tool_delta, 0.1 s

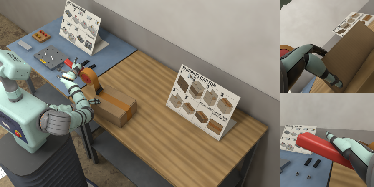R -497 1443 1605, -32 63 70, 75 -28 60, 0, tips 54 80 66, 17 31 65, 3 33 60. L -368 1565 1355, 61 73 32, -64 69 -35, 81, tips 13 11 103, 18 -88 104, 4 -89 105. Base. Camera 1643, -4 73 68, 100 5 0

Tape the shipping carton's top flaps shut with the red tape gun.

R505497505500501501500t500500501i501501493m501503494 L501506506498500500492t500500500i499514503m500506501 B500500500
